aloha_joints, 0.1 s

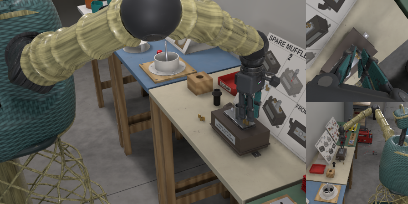R joints 143 53 20 110 -68 -61 -82, 670 -429 131, 0 0 -100, -91 -42 0, 17. Torso joints 662. Base. Camera 44 -1318 812, 28 82 -50, 93 -37 -7
[2.493, 0.925, 0.354, 1.921, -1.180, -1.059, -1.433, 0.15, 0.662, 0.000, 0.000, 0.000]

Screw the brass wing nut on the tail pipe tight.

[2.459, 0.965, 0.417, 1.922, -1.220, -1.103, -1.888, 0.15, 0.662, 0.000, 0.000, 0.000]
